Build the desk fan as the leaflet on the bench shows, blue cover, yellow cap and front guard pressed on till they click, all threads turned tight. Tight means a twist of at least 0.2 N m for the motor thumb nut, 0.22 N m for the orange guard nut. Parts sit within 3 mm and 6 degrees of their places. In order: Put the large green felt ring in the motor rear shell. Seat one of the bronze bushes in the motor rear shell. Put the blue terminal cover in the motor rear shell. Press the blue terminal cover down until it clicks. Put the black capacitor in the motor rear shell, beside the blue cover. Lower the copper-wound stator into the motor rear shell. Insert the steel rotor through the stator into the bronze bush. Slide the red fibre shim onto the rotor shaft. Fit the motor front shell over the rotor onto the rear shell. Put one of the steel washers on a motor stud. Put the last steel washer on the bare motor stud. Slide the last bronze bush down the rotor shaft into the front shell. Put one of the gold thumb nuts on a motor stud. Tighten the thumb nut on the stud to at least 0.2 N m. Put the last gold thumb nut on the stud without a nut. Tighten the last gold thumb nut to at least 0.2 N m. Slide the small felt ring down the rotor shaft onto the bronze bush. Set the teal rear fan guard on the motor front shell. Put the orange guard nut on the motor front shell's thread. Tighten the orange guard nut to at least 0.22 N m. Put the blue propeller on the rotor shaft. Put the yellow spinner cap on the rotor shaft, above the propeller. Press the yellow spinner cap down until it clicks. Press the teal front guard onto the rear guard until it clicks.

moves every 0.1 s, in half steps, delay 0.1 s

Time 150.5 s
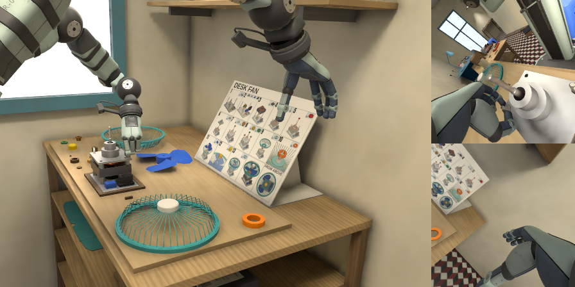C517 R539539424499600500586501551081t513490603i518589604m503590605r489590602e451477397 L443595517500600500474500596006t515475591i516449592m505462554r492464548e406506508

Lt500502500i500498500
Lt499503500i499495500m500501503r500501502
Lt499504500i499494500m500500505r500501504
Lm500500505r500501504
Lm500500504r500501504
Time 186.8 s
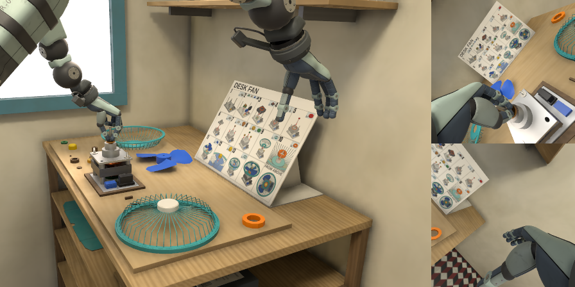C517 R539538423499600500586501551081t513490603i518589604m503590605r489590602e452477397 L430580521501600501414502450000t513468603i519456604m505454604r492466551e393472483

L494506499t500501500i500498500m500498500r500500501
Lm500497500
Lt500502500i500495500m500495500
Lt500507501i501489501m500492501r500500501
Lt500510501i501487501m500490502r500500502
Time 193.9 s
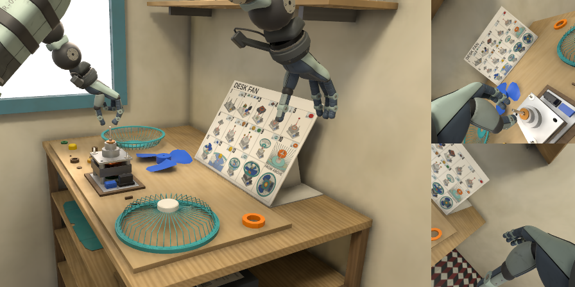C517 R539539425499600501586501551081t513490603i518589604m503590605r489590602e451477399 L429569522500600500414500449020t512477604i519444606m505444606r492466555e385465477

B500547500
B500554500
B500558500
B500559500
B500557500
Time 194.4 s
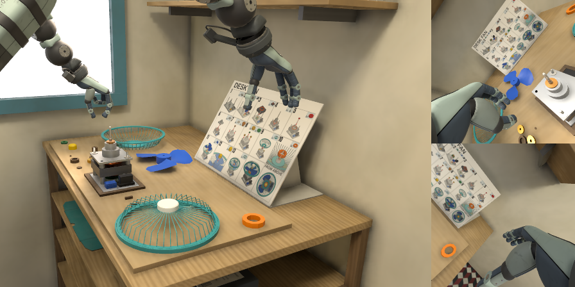C517 R525538448499600500586501551081t513490603i518589604m503590605r489590602e438477420 L416570544500600500414500449020t512477604i519444606m505444606r492466555e372466498

B500553500
B500545500
B500535500
B500522500
B500510499
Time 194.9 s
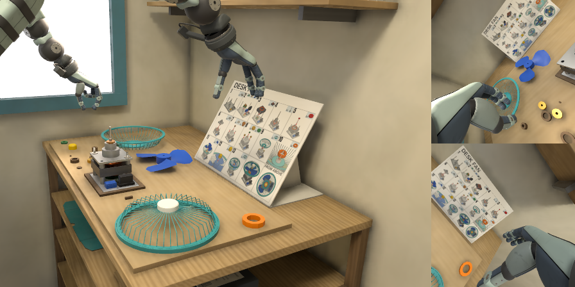C517 R511538471499600500586501551081t513490603i518589604m503590605r489590602e425477442 L402570567500600500414500450020t512477604i519444606m505444606r492466555e359465521

hold
hold
hold
hold
hold
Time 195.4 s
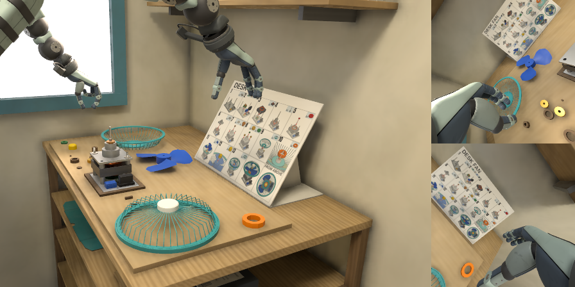C517 R511539470499600501586501550081t513490603i518589604m503590605r489590602e423477444 L402569568500600500414500450020t512477604i519444606m505444606r492466555e358465523

hold
hold
hold
Li500499500
Lt500507501i500491501m500505497
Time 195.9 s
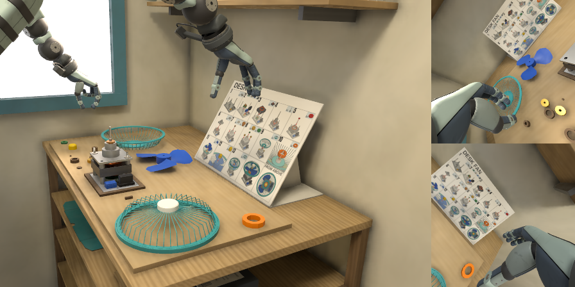C517 R511538471499600500586501551081t513490603i518589604m503590605r489590602e423477445 L402569569500600500414500450020t512477604i519444606m505444606r492466555e358465523

Lt500518502i497479502m499516482
Lt500528500i495472499m499518468
Lt500526497i495477496m500512467
Li496488496m501502478
Lt500508498m501500489
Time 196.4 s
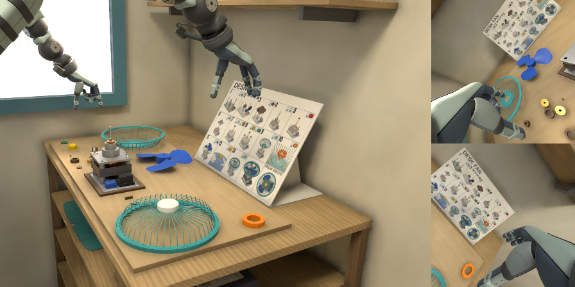C517 R511538471499600500586501551081t513490603i518589604m503590605r489590602e423477444 L402569569500600500414500450050t512503605i515417606m504463574r492466555e358465523

Lm501500495
Lm500501497
hold
L499502496500504500500t500498501i499501500
L502518487500514500500t500495501i499505500
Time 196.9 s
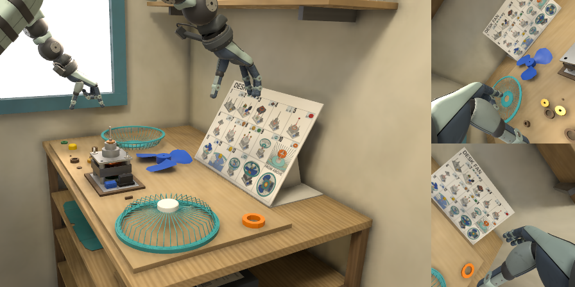C517 R511538471499600500586501551081t513490603i518589604m503590605r489590602e423477445 L402569569500600500413500450059t512511603i513415605m505464562r492466555e358465523

L504536479500528500500t500491501i500508500
L507548474500536500500t500489501i500507499
L507552474500538500500t500490500
L507552472500540498500t500491499i500505499
L508552470500540498500t500491500i500507500
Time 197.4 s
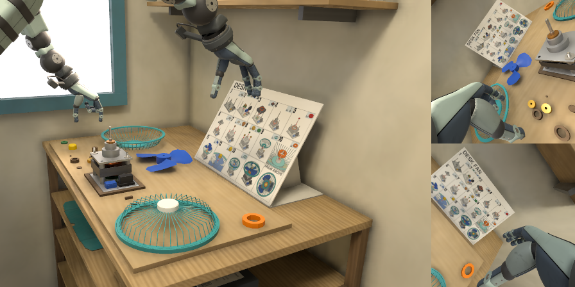C517 R511539472499600500586501551081t513490603i518589604m503590605r489590602e423477445 L403580563500600500403500476039t512497605i513427605m505464562r492466555e360470533

L508552468500540500500t500490500i500510500
L506552470500540500500t500491500i500505500
L507552472500540500500t500498500i500504500
L507552474500536500500t500498500
L504550481502530500500t500500499i500502500
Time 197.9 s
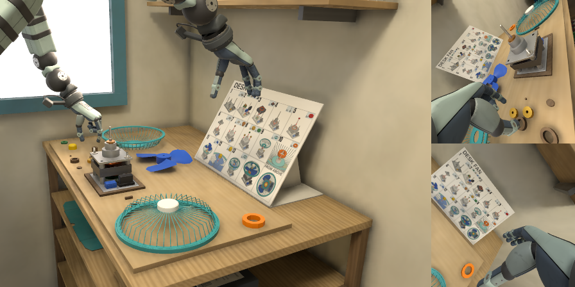C517 R511538471499600500586501551081t513490603i518589604m503590605r489590602e423477445 L406595556500600500401500512024t512487605i513436605m505464562r492466555e365481547

L500544490502522500500t500494499i500506499m500500499r500500499
L499526494500512498500t500499500i500501500m500499500r500501500
Lt500498500i500502500
L498498498t500501500i500498500m500500501r500500501
hold
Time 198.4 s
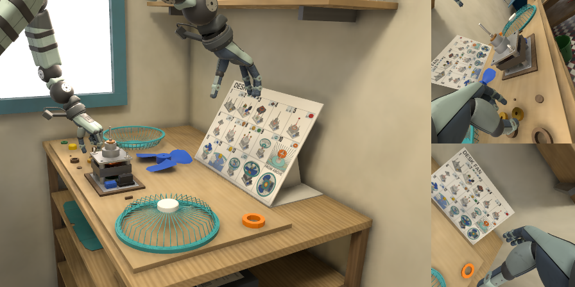C517 R511538472499600500586501551081t513490603i518589604m503590605r489590602e423477445 L407602554501600500403501526020t513484604i513439605m505463562r492467555e369490552

hold
L500500498
L500510500
L498522500
L498526498
L498524498
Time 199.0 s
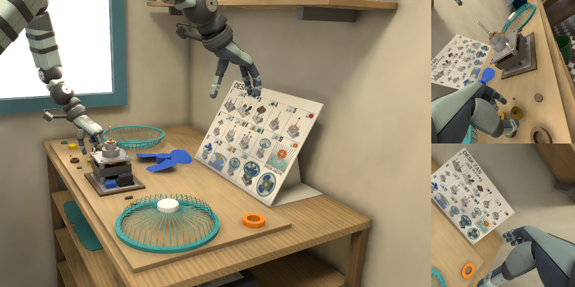C517 R511538471499600500586501551081t513490603i518589604m503590605r489590602e423477445 L406605554501600500403501526021t513484604i513437605m505463563r492466556e369492553

L498520498
L500514498
L500506498
hold
hold
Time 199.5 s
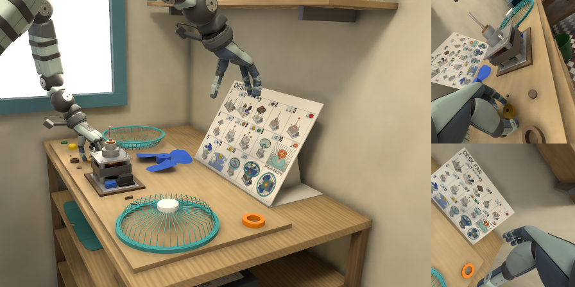C517 R511538472499600500586501551081t513490603i518589604m503590605r489590602e423477445 L407609554501600500403501525021t513484604i513437605m505463563r492466556e371496556

Lt500497500i500502500
Lt500496500i500504500
hold
Lt500496500i500504500
Li500504500
Lt500497500i500504500
Lt500497500i500504500
Lt500497500i500504500
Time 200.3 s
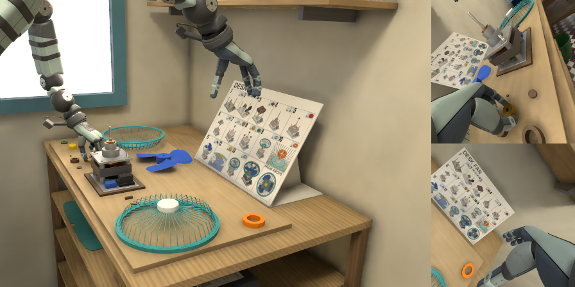C517 R511538472499600500586501551081t513490603i518589604m503590605r489590602e423477445 L406609554501600500403501525012t513479604i513443605m505464562r492466556e371496556

Lt500499500i500502500
Lt501494499i501506498m500500498r500500498
L498494498t501493498i501507498m500500497
L498484498t501491498i501508498r500500497
L500472498m500500497
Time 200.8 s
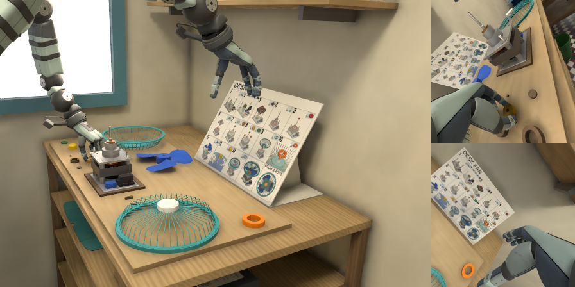C517 R511539472499600500586501551081t513490603i518589604m503590605r489590602e423477445 L406609554501600500403501525010t513478604i513446605m505463561r492466554e371496556

L500460498r500500498
L498464498500500502500m500500497r500500498
L498482498r500500498
hold
Lm500500498r500500498
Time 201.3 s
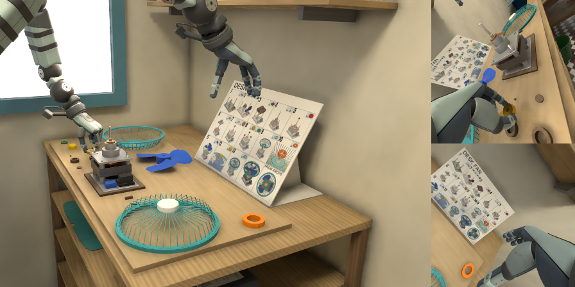C517 R511538471499600500586501551081t513490603i518589604m503590605r489590602e423477445 L406602554500600500403500525010t513477604i513446605m505463557r492466551e369489552

hold
L505488497500504500500
L517470493500512498500m500499498r500499499
L540460486500522498500
L567460478500530500500
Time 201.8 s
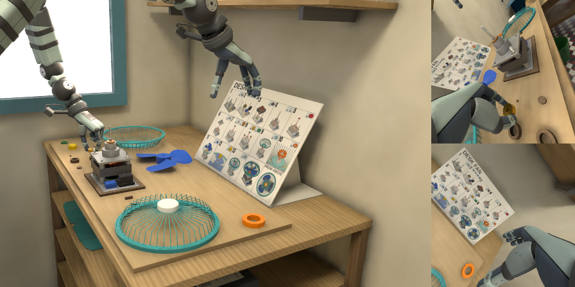C517 R511538472499600500586501551081t513490603i518589604m503590605r489590602e423477445 L408599553500600500404500529010t513477604i513445605m505463554r492466549e369488550

L588464472500534500500
L596468469498536500500r500499499
L592468461498538498500
L584466449498538498500
L565464430500536498500
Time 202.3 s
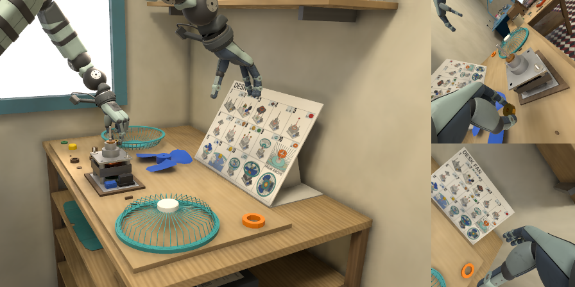C517 R511539471499600500586501551081t513490603i518589604m503590605r489590602e423477445 L430590546500600499418501557010t513477604i513445605m505462553r492464548e376488543

L544464414500536498500
L528466405500536498500
L517474403498536498500
L509494421498530498500
L502520451498520498500
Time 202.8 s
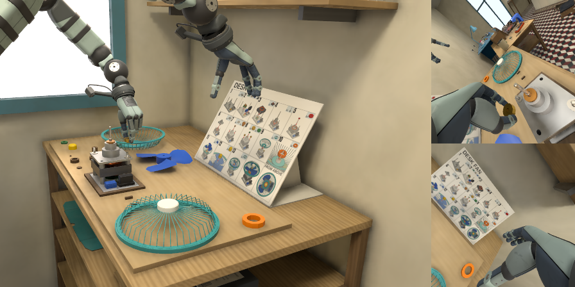C517 R511538471499600500586501551081t513490603i518589604m503590605r489590602e423477445 L442582524500600498442502581010t513477604i513445605m505462553r492464547e383487533

L500528478500510500500
L499516494500504500500
hold
hold
hold
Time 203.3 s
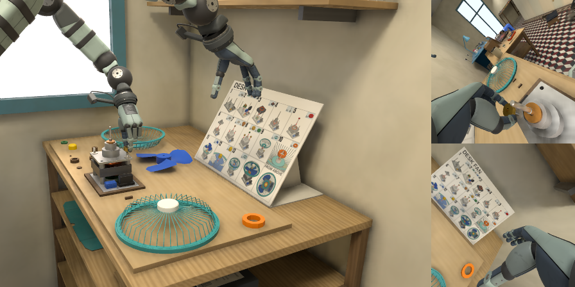C517 R511539471499600500586501551081t513490603i518589604m503590605r489590602e423477445 L443586517500600497450503587010t513477604i513445605m505462553r492464547e387490531

hold
hold
L496498501
L496498501
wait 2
L496500499504500499500
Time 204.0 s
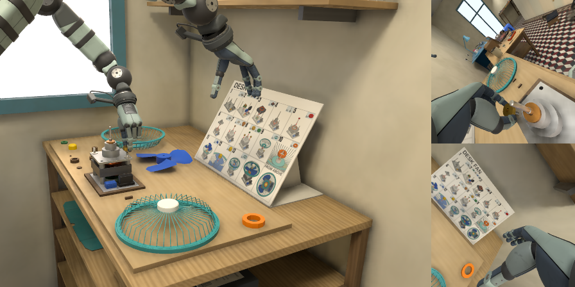C517 R511539471499600500586501551081t513490603i518589604m503590605r489590602e423477445 L443586518500600497450503587010t513477604i513445605m505462553r492464547e387490531

L496500499508500498500
L496502499508500498500
L498504498
L498506500
L498506500
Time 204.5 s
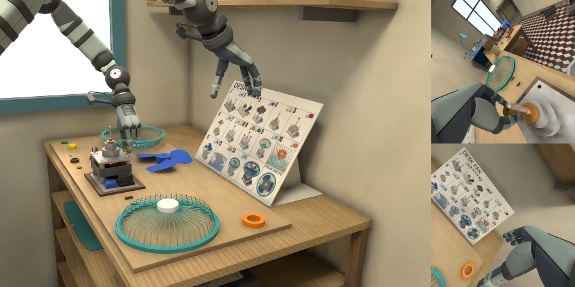C517 R511538471499600500586501551081t513490603i518589604m503590605r489590602e423477445 L442587518501600502450499587010t513477604i513445605m505462553r492464547e387489529

hold
hold
hold
hold
L498496500
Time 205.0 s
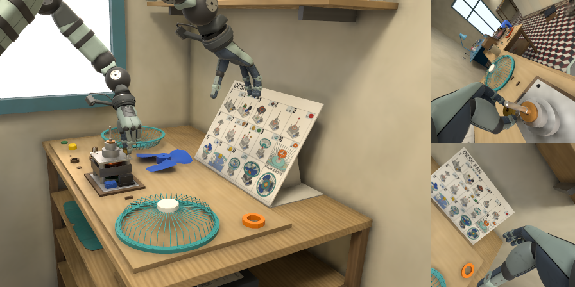C517 R511539471499600500586501551081t513490603i518589604m503590605r489590602e423477445 L442588518501600501450499587010t513477604i513445605m505462553r492464547e387490529

L498494500498500500500
L500494498493500504500
L500496500489500506500
L500500502491500506500
L498504500
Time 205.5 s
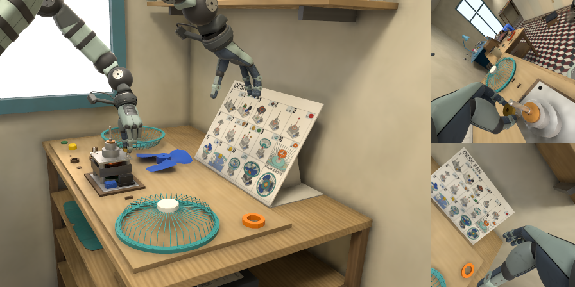C517 R511538471499600500586501551081t513490603i518589604m503590605r489590602e423477445 L443587518498600496450502586010t513477604i513445605m505462553r492464547e387491531

L498506498
L498506498
hold
hold
hold
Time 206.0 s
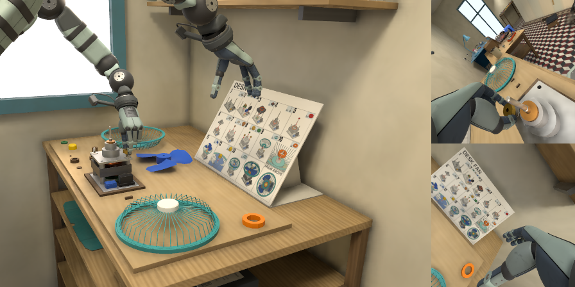C517 R511538471499600500586501551081t513490603i518589604m503590605r489590602e423477445 L443588518497600495450503586010t513477604i513446605m505462553r492464547e388493532

L498506498501500494500
L496512499504500489500t500494499i501506499
L496508499502500491500t500498500i500502500
L498502498t500501500i500499500
hold
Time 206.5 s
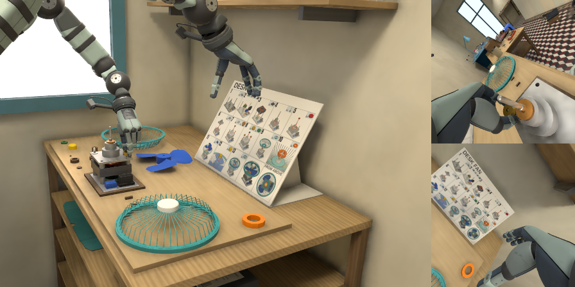C517 R511538471499600500586501551081t513490603i518589604m503590605r489590602e423477445 L443590518503600497450504587011t513478604i513445606m505462553r492464547e388492532

Lt500501500i500499500
Li500499500
hold
hold
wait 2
Ri499500500m500494500r500499500
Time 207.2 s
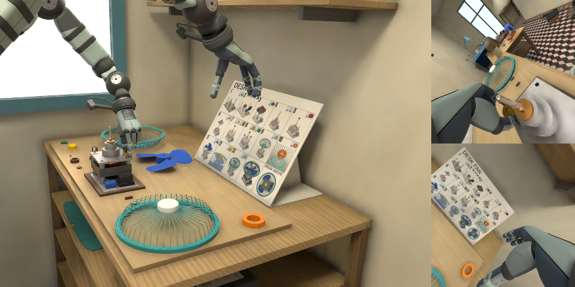C517 R511538471499600500586501551081t513490603i518589604m503590605r489590602e423477444 L443590518503600497450504587014t513479605i513443605m505462553r492464547e388493532

Ri497500500m500472495r500483501
Ri496500500m501453477r501456489
Ri496500500m502458464r502448464
Rm502477467r502466456
Rr501489467
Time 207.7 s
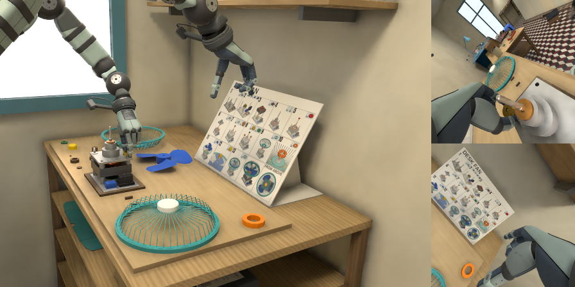C517 R511539471499600500586501551062t513490603i513589604m505540577r491538579e423477445 L443590518503600497450504587014t513479605i513443605m505462553r492464547e388493532

Rm500498493
Rm500500495r500500495
R494500501500498500500t500501501i500494502 L498496498
R484510511500492500500t500505501i500491501 L496480503500496500500
R468524523500482500500t500508501i500488501 L496462511500492500500
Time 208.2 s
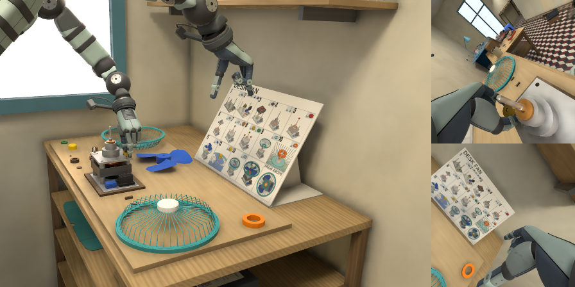C517 R510539472499600500586501552059t513490603i513586605m505537562r491534556e423477445 L443590518503600497450504586014t513479605i513443605m505462553r492464547e388493532

R454536536500472500500t500511501i500489500 L491458538502480500500i500499500m500500501r500500501
R446544544500466500500t500510501i500490500 L489462566502470502500m500501504r500501503
R440550549500464500500t500507499i500490500 L486468584501464504500m500500505r500501504
R442552548500464500500t500506499i500489500e500500500 L486474591500462502500m500500505r500501505
R442550546500464500500t500507499i500495500e506498491 L486476591502462502500m500500505r500501504
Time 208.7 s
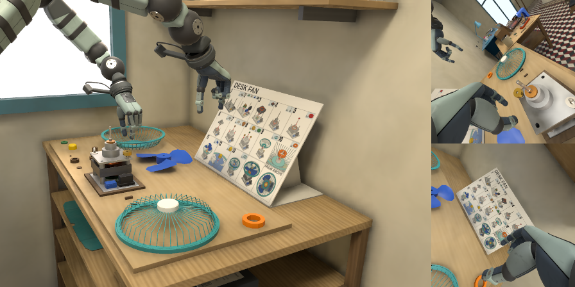C517 R498550482499600500568501573036t513504605i513568605m505537562r491534556e420478449 L440580532502600498431502572014t513479605i513442606m505463557r492465551e380486535

R442548544502464500500t500509500i500495500e509502494 L486474584503464504500m500501503r500501503
R442550544500464500500t500510500e513510502 L488476572502470502500m500500503r500501502
R442550544500464500500t500504500i500493499e517512503 L491484555502476502500
R442550544500464500500t501522495i503475492m500500498r500500498e519516504 L494492532502486502500r500500501
R444550546500464500500t500501500i499500500m500500501r500499500e523518504
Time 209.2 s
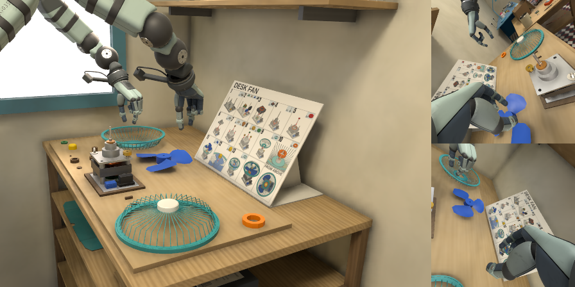C517 R482564495499600500540501591020t513515605i513558605m505537562r491534555e422478448 L438575552500600500414500550014t513479605i513442606m505463562r492467555e373482541

R444550544500464500500t500499500i500506501m500500501e524524507 L500498498
R442548544500462502500i498513503r500500501e522528516
R439546543500464502500e523528514
R435544544502464500500e518526517
R430538538502464500500i500501500e513524516 L498500498
